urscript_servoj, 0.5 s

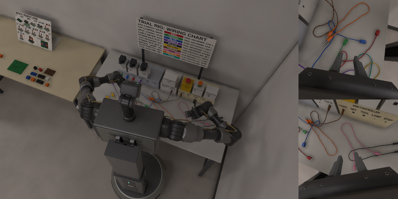R joints 30 66 -47 132 -71 -36 111, 389 -344 210, 34 16 -93, 42 -91 0, 36. L joints 52 32 -78 91 -59 -10 39, 459 110 120, -5 -49 -87, -99 11 0, 33. Torso joints 926. Base. Camera -435 -251 1874, 46 13 -88, 25 -97 -1
servoj([0.5165, 1.1462, -0.8247, 2.2967, -1.2316, -0.6250, 1.9381]) # right
rq_move(172) # right
servoj([0.9133, 0.5608, -1.3573, 1.5952, -1.0384, -0.1703, 0.6868]) # left
rq_move(178) # left
set_torso([0.926])
set_base([0.000, 0.000, 0.0000])

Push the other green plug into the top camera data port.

servoj([0.5240, 1.1361, -0.8284, 2.2934, -1.2425, -0.6291, 1.9456]) # right
servoj([0.9111, 0.5672, -1.3562, 1.5985, -1.0366, -0.1685, 0.6837]) # left
set_base([0.000, 0.000, -0.1177])
